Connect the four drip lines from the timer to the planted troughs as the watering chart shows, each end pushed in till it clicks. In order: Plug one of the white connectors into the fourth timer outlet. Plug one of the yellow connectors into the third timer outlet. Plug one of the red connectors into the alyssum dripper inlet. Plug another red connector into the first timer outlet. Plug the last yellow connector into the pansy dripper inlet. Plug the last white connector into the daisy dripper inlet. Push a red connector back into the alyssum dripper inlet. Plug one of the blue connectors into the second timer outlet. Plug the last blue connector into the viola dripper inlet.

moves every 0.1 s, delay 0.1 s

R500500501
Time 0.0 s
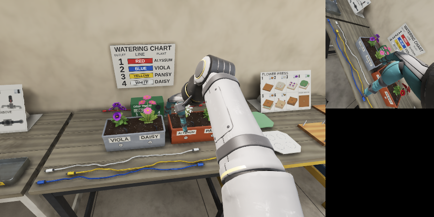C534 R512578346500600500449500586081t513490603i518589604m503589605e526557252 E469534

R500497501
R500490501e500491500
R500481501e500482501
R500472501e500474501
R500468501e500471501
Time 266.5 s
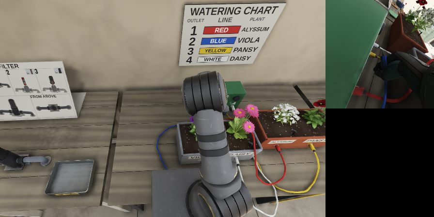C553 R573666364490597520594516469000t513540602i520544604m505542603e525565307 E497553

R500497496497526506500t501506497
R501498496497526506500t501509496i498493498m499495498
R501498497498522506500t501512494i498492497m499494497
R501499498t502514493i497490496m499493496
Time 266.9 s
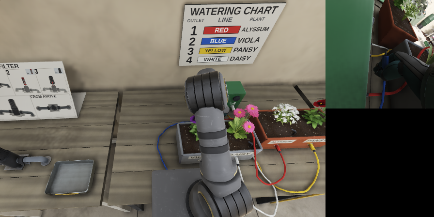C553 R573665363490597520582520447000t513541601i520544605m504541603e527567309 E497553

R501499499499507502500t503516491i497489495m500492495
Rt503516491m500492495
Rt503516491m501493496
hold
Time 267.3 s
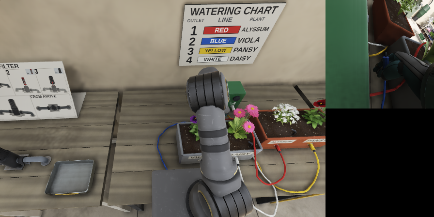C553 R573665363489597520578521441000t514544600i521542604m505536601e527568310 E497553

Ri496489495
hold
R500500500500503501500
R501500499499508502500m500497499
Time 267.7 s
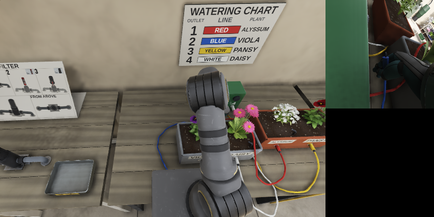C553 R573665363489597520578521441000t514544600i521541604m505535600e527568310 E497553

R501500498498514503500
R502500497497519504500m500497499
R502500497497522505500t503510494
R502500497497524506500t503508495i497494497
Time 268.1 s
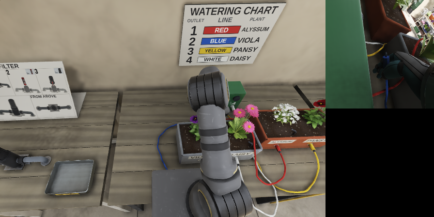C553 R573665362489597520566522428000t513549598i520538603m504534600e529570312 E497553

R502500497497525506500t502504498i497496498m500500501
R502500497497525506500t501498501i499499499m501503502
R502500496497525506500t501496503i499500500m501504503
R503500496497525506500t501497502i500499500
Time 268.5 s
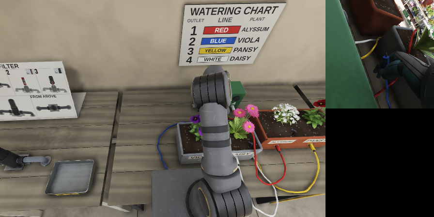C553 R574665361489597520542523412000t513548598i519540603m504534600e533573315 E497553

R503502496497524507500m500504502
R504504496497524508500t501498501i499497499
R505506496498523509500m500503502
R506507496498523510500
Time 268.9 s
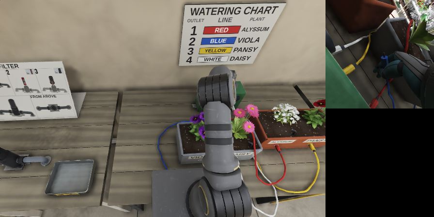C553 R575667360486597520516522404000t513548599i519540604m504534600e538576318 E497553

R505507496498521511500
R505507496498519510500
R505508497499516509500t501499501
R505510497499512507500
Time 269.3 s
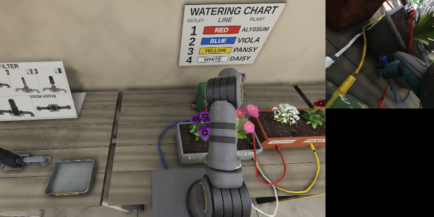C553 R576669358481596522492521402000t513548599i519540604m504534600e544579319 E497553

R505513497500508505500
R506516497
R505514498500502501500
R504509499
